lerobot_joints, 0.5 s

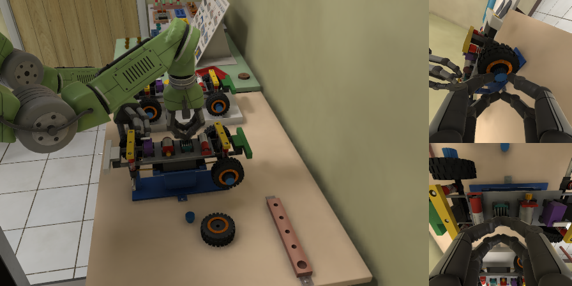R joints -32 9 37 62 53 -128 -101, 487 93 164, 2 16 -99, -100 0 -2, 0, tips 18 -4 144, 18 5 145, -18 5 145, -18 -4 145. L joints 47 -26 47 50 110 -134 -47, 363 193 87, 32 -88 -36, -46 19 -87, 19, tips 19 18 147, 18 -17 146, -18 -7 144, -18 7 144. Torso joints 821. Base. Camera 431 -670 670, 14 80 -58, 99 -17 0
{"right_j1.pos": -31.8, "right_j2.pos": 9.2, "right_j3.pos": 36.9, "right_j4.pos": 62.2, "right_j5.pos": 53.5, "right_j6.pos": -128.3, "right_j7.pos": -100.5, "right_grip.pos": 0, "right_thumb_x.pos": 18.5, "right_thumb_y.pos": -3.5, "right_thumb_z.pos": 144.5, "right_index_x.pos": 18.4, "right_index_y.pos": 5.3, "right_index_z.pos": 144.6, "right_middle_x.pos": -18.4, "right_middle_y.pos": 4.7, "right_middle_z.pos": 145.2, "right_ring_x.pos": -18.4, "right_ring_y.pos": -4.3, "right_ring_z.pos": 145.1, "left_j1.pos": 46.7, "left_j2.pos": -26.5, "left_j3.pos": 47.3, "left_j4.pos": 49.9, "left_j5.pos": 110.1, "left_j6.pos": -134.4, "left_j7.pos": -47.0, "left_grip.pos": 15, "left_thumb_x.pos": 18.7, "left_thumb_y.pos": 18.1, "left_thumb_z.pos": 147.2, "left_index_x.pos": 18.4, "left_index_y.pos": -17.1, "left_index_z.pos": 145.6, "left_middle_x.pos": -18.4, "left_middle_y.pos": -6.8, "left_middle_z.pos": 143.9, "left_ring_x.pos": -18.4, "left_ring_y.pos": 7.0, "left_ring_z.pos": 143.9, "t1.pos": 821.1, "forward.pos": 0.0, "left.pos": 0.0, "turn_left.pos": 0.0}

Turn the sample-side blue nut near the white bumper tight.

{"right_j1.pos": -31.5, "right_j2.pos": 9.1, "right_j3.pos": 35.8, "right_j4.pos": 62.1, "right_j5.pos": 53.2, "right_j6.pos": -126.9, "right_j7.pos": -101.6, "right_grip.pos": 0, "right_thumb_x.pos": 18.5, "right_thumb_y.pos": 24.6, "right_thumb_z.pos": 124.6, "right_index_x.pos": 18.4, "right_index_y.pos": -35.2, "right_index_z.pos": 112.8, "right_middle_x.pos": -18.4, "right_middle_y.pos": -36.4, "right_middle_z.pos": 113.1, "right_ring_x.pos": -18.4, "right_ring_y.pos": 36.5, "right_ring_z.pos": 112.9, "left_j1.pos": 43.0, "left_j2.pos": -21.8, "left_j3.pos": 56.3, "left_j4.pos": 31.1, "left_j5.pos": 106.1, "left_j6.pos": -138.6, "left_j7.pos": 2.0, "left_grip.pos": 22, "left_thumb_x.pos": 18.4, "left_thumb_y.pos": 22.0, "left_thumb_z.pos": 147.2, "left_index_x.pos": 18.4, "left_index_y.pos": -21.1, "left_index_z.pos": 145.6, "left_middle_x.pos": -18.4, "left_middle_y.pos": -10.7, "left_middle_z.pos": 143.8, "left_ring_x.pos": -18.4, "left_ring_y.pos": 11.4, "left_ring_z.pos": 143.9, "t1.pos": 821.4, "forward.pos": 0.2, "left.pos": 0.0, "turn_left.pos": 0.0}
